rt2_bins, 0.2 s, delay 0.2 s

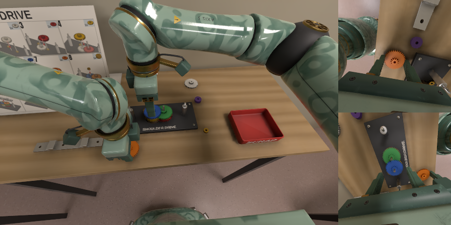R 459 25 89, -1 0 -100, -100 0 1, 63. L 354 97 19, 0 0 -100, 100 1 0, 52. Base. Camera 201 -6 403, 57 -5 -82, -9 -100 0

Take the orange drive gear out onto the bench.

0 128 128 128 128 128 128 109 128 128 128 128 128 128 155 128 128 128
